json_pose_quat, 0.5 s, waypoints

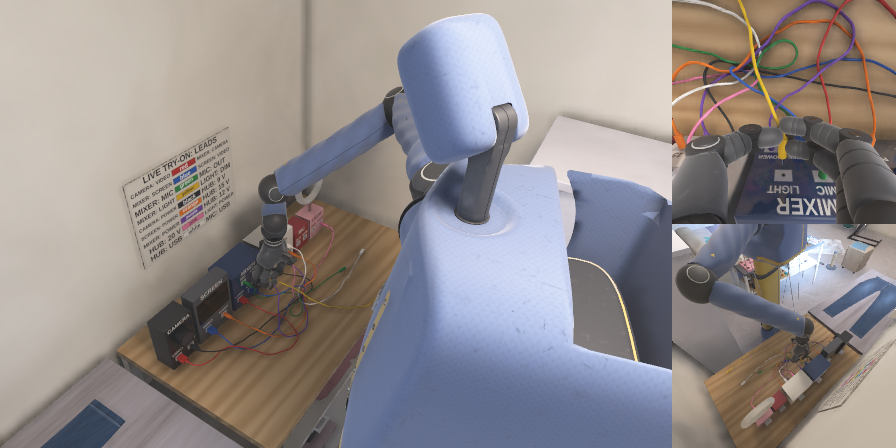R 574 -549 90, 9 -4 -99, 31 95 -1, 0, tips 0 -13 159, 15 4 160, -15 12 160. Base. Camera 96 514 1234, 19 -76 -61, -96 -28 4
{"arm": {"position": [0.574, -0.549, 0.090], "rotation": [0.050, 0.154, 0.987, -0.012], "gripper": 0.000, "thumb": [0.000, -0.013, 0.159], "index": [0.015, 0.004, 0.160], "middle": [-0.015, 0.012, 0.160]}, "base": [0.000, 0.000, 0.000]}

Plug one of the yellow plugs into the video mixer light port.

{"arm": {"position": [0.584, -0.550, 0.092], "rotation": [0.035, 0.157, 0.987, -0.012], "thumb": [0.000, -0.002, 0.152], "index": [0.015, -0.005, 0.154], "middle": [-0.015, 0.003, 0.155]}, "base": [0.000, 0.000, 0.001]}
